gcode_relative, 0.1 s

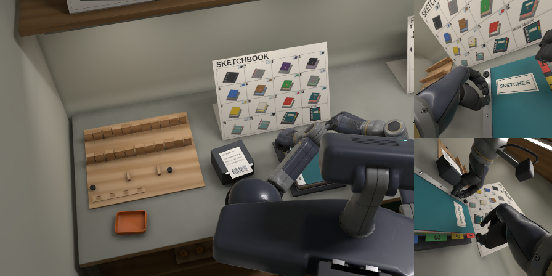R 659 26 97, 38 41 -83, 4 89 45, 9, tips 15 30 124, 15 64 126, 6 44 74, -10 40 66, -21 39 60. L 577 153 63, 1 -1 -100, -67 -74 0, 22, tips 15 -28 125, 23 -66 126, 6 -65 126, -10 -40 65, -21 -39 59. Base. Camera -494 141 1422, 61 18 -77, 23 -97 -4

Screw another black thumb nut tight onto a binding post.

T2 G91 G1 X0.0 Y0.0 Z0.0 A0.0 B0.0 C0.0 S22.3
